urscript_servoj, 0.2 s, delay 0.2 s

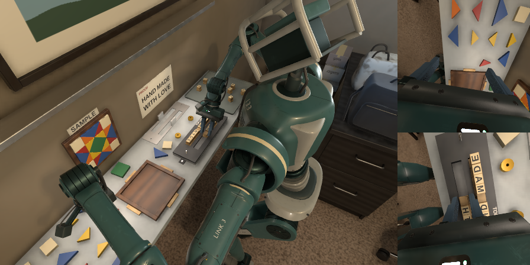R joints 97 39 -114 130 -99 49 1, 317 -48 41, 0 37 -93, 100 1 0, 26. L joints 97 95 -85 109 -87 101 -84, 335 484 164, 1 0 -100, 99 -16 1, 110. Torso joints 335. Base. Camera -19 585 802, 35 -59 -73, -87 -50 -1
servoj([1.6984, 0.6737, -1.9966, 2.2612, -1.7282, 0.8607, 0.0188]) # right
rq_move(195) # right
servoj([1.6919, 1.6526, -1.4817, 1.9056, -1.5144, 1.7636, -1.4738]) # left
rq_move(0) # left
set_torso([0.335])
set_base([0.000, 0.000, 0.0000])

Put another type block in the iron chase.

servoj([1.7503, 0.7139, -1.9634, 2.2859, -1.6410, 0.9066, -0.0141]) # right
set_base([0.000, 0.000, 0.0001])
